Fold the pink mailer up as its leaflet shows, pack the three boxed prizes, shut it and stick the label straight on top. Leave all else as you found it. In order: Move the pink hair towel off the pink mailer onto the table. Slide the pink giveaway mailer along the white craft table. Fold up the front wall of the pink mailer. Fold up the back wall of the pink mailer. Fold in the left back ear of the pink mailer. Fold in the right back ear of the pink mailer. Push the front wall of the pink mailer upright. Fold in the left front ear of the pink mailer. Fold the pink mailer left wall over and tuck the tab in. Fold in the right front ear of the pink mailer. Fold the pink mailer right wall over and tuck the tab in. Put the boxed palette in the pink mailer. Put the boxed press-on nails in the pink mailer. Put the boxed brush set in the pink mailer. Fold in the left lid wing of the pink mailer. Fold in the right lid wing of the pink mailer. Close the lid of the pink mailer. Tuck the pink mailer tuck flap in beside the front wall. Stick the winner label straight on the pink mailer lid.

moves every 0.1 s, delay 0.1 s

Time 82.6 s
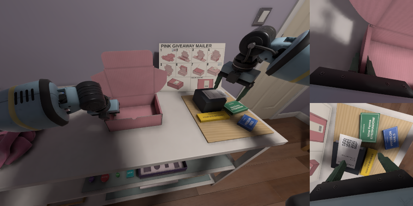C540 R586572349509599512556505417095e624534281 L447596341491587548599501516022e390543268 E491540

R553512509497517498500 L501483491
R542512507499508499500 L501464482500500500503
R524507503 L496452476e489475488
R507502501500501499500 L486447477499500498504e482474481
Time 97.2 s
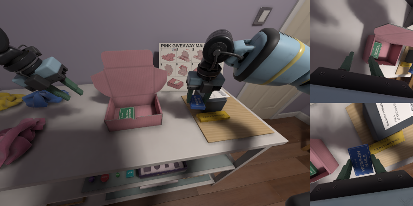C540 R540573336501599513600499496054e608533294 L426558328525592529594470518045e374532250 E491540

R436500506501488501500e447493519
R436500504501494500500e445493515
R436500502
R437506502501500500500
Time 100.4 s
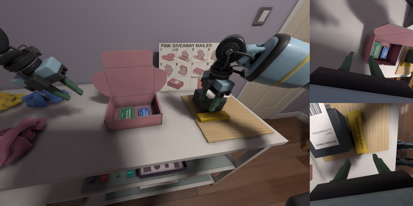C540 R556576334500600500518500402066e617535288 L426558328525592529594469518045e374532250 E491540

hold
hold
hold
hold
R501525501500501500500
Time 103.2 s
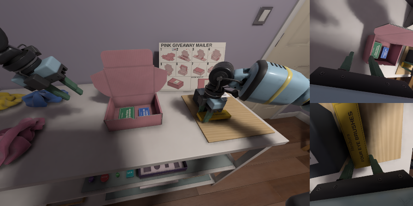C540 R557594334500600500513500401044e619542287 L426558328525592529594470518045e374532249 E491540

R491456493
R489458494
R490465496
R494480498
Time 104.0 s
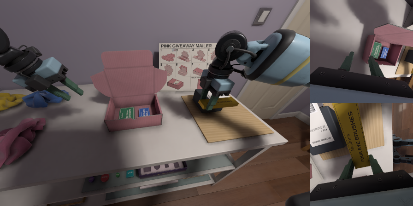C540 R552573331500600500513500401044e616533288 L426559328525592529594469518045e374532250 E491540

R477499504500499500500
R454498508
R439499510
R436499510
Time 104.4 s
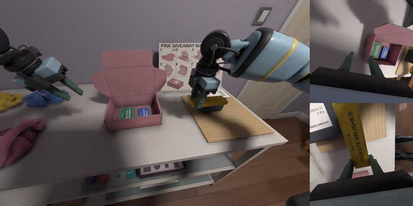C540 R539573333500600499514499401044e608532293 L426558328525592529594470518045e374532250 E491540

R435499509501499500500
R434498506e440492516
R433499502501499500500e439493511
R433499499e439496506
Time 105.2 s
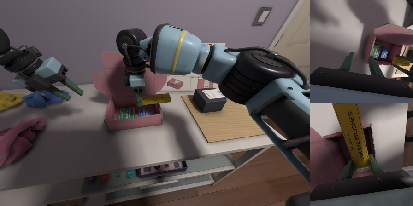C540 R481572334501600499515499401044e554528303 L426559328525593529594470518045e374532250 E491540

R454525500501499500500
R473546502
R489552505
R497545505500500501515
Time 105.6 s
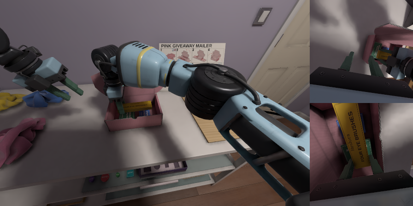C540 R464583334501600500516500401044e532534298 L426559328525592529594469518045e374532250 E491540

R500527502
hold
hold
hold
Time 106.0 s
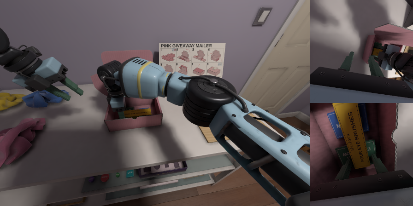C540 R463595334500600500516500401059e531541298 L426559328525592529594469518045e374532250 E491540

hold
R501478498 L503496504502511504500
R503454494 L506491508504522508500
R512444493 L510486511505526509500
R524448494500501500497 L511484513504525509500
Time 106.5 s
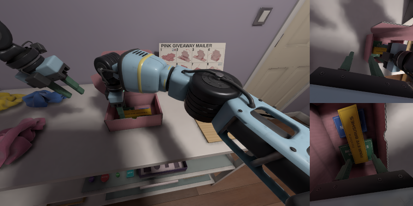C540 R463586333500600500516500401059e533536298 L428557329524593528597475501045e376532252 E491540

R539460498501503502500 L512484515504524509500
R551473501502506505496 L512484515504524509500
R556478506502508506500 L512483514504524508500e521486516
R556476511502509507497 L511483515504525508503e523485516
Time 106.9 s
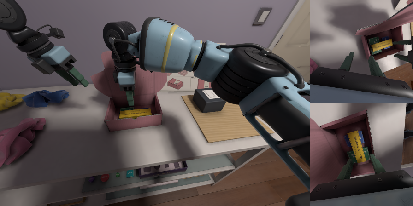C540 R479567333496600503511503401052e552526302 L432550335521595524592489463045e385528261 E491540

R550471520502510507500 L508486518504526508500
R543467530501509507500 L507490521503526508500
R537465538501509507500 L502497522503526508500
R533465541502509508500 L499501522504526507500
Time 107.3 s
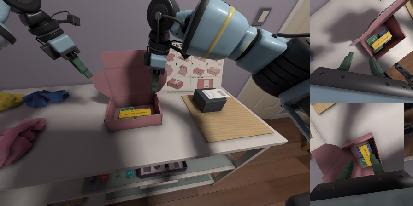C540 R501555342486599507497507400049e574523302 L436543343519596520572501430048e396522268 E491540

R520478543502507506500 L497503519503520505500
R506494544501504503497 L497503515502512504500
R498503530501502501500 L497503509501506502500
R498503511
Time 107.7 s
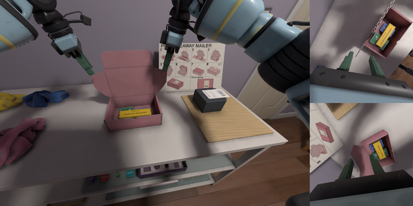C540 R510545360478597510486507401046e571520302 L436544351517597518547508412048e405522274 E491540

hold
R500500500
hold
hold
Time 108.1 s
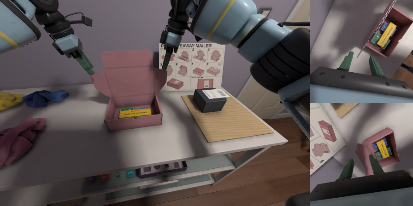C540 R510545363478597511485508401046e569520302 L436544352517597518546509411048e406522274 E491540

hold
hold
hold
L501499500
hold
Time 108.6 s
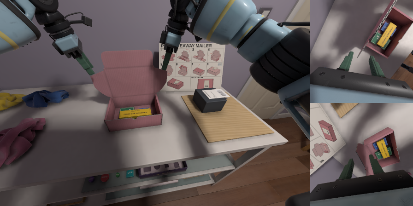C540 R510546363478597511485508401046e569520302 L436544352517597518546509412048e406522274 E491540

hold
hold
R498515505500500500487 L503515503500500500485
R497529507500500500469 L507529505500499500467
R498529496 L509529495e485514496
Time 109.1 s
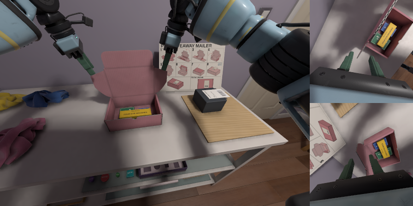C540 R510546364478597512485508401046e569521302 L436544352517597519546509412046e406523275 E491540

R499520484500500500475 L509519483500500500475e477508489
R500509485 L506508484
L502504494
hold
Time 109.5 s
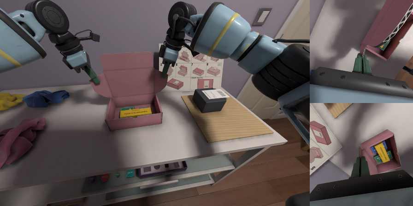C540 R509557361478597512485509402002e575527304 L440555349517597519547510412002e399528273 E491540

R499503500498502500500 L501503500498498500500
R498503497498515501500 L503503497498486499500
R496504494497528502500 L506503494497473497500
R495504492497533502500e504494498 L508503493497467497500
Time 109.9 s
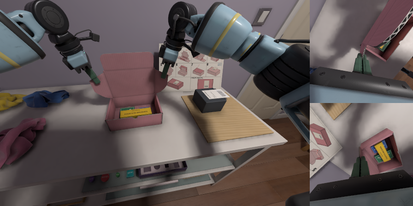C540 R509557360478597513476508403002e577526303 L440555348516597521554509417002e399527272 E491540

R494504492498535502500 L509504494498466497500
R493504492498535502500 L511504494498466497500e501495499
R492504494498535502500 L512503495498466497500e505492501
R491504494499535503500 L512504496499466497500e507494503
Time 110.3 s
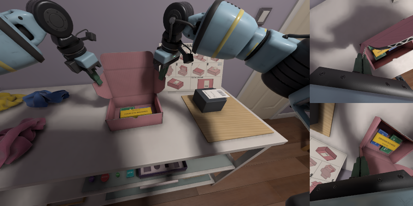C540 R507556356483596521432504427002e578523302 L443555345508596527589506454002e397526270 E491540

R491504494501535503500 L513504496500466497500e508494503
R491505495502535503500 L514505497501466496500
R492506495504533504500 L514506496503468496500
R496510491511523505500 L511510491510479497500
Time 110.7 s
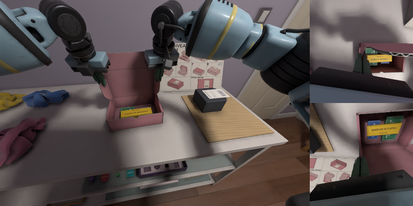C540 R502557352492595530404501470002e575520302 L448555343496595532600502505002e400523271 E491540

R500514486519513505500 L508514485517489500500
R504519483524505504500 L506519481522497502500
R505522483527499503500 L504522480525502504500e475511485
R505524484528497501500 L502525481525504505500e479515488
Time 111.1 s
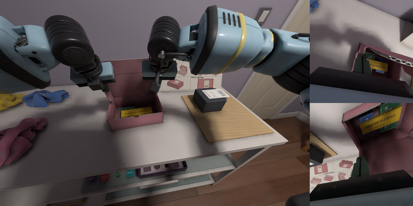C540 R501560347493585552400496492002e582520300 L451558339487585552596499526002e393524267 E491540

R505525486527497500500 L501526483525504505500e485519493
R504526490527498499500 L501527487524504506500e491522499
R503524493524499499500 L501524490520504505500
R502515497515499499500 L501516494512503503500
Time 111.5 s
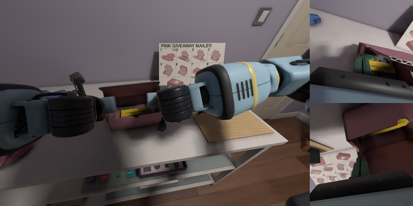C540 R503571339485551585401497484002e587526301 L452569331483549586598500520002e387532264 E491540

hold
L501502499
hold
hold
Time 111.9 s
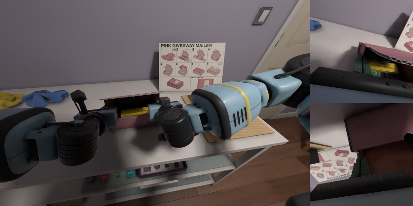C540 R504575337483539590402499482002e586530302 L452572329483537591598501518002e387536265 E491540

L500500500500500500500
hold
hold
hold
L500500500500500500500
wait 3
L500500500500500500517
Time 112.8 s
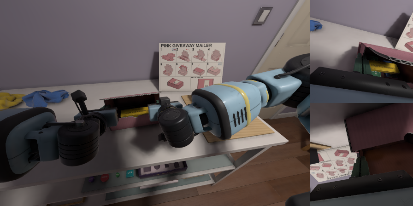C540 R504575337483539591402499482002e586530302 L452572329482537591598501519002e387536265 E491540

hold
hold
hold
L500499499499501499500
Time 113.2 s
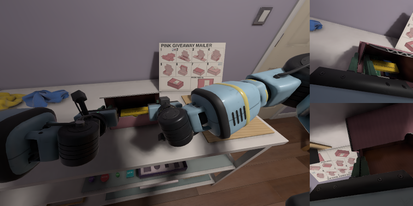C540 R504575338484540590402500482002e586530302 L452573329482537591598501519019e387536265 E491540

L503494489494502497500
L504489479491502496500
L500488476488501494500
L493491478485500491500
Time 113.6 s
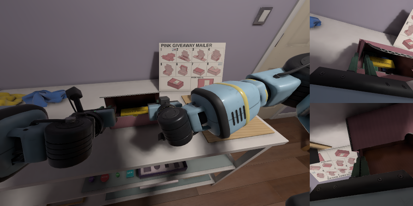C540 R504575338484540590402500483002e586530302 L453570324485545588599499517019e385534263 E491540

L476492486483501484500e466496460
L461492495483503479500e455501441
L461488514483508486500e469498454
L470485534484513496500e494490486
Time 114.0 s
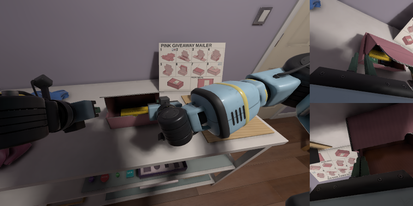C540 R504575338484540590401500483002e586530302 L443567318500567575597481517019e372532246 E491540

L483485544484516502519
L504490543484518503500
L522494539484519502540
L539499532484520501539
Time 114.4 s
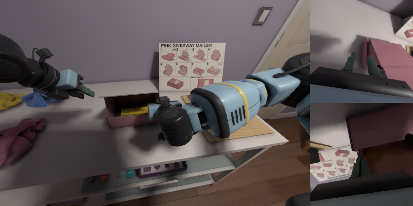C540 R504575338484540590401500483002e586530302 L436561334516583553598482499038e375528250 E491540

L552502526484521500540
L553504520485520499539
L546504517488517498500e555500535
L541504515489515497500
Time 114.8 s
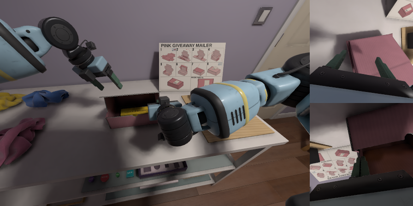C540 R504575338484540590401500483002e585530302 L456561346529593524594478473095e398527271 E491540

L533512512493511498500
L521529508497505499500
L509530504
L502516501
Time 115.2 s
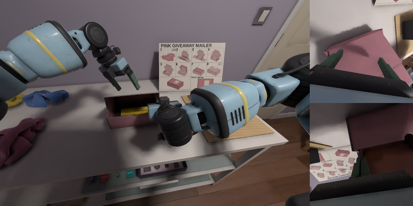C540 R504575338484540590401500483002e585530302 L471567351534594507587471461105e416531280 E491540

L500505500
hold
hold
R499499500500500500517
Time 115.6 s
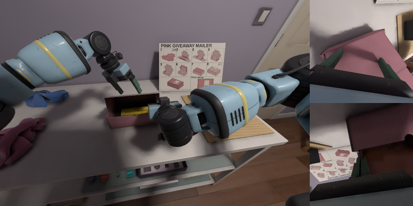C540 R504575338485539591401500483002e586530302 L472570351536593507587470461105e416533281 E491540

hold
hold
hold
R501498494498500500500
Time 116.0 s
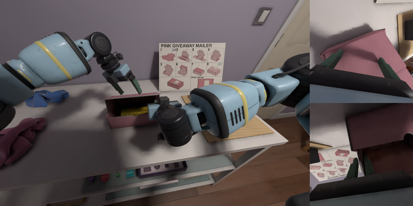C540 R504575338485539591401500483019e585530302 L472571351535593507587470461105e416533281 E491540

R503494483494500499500
R506491477490500500500
R509491478485500501500
R519492488480499506500e536491485
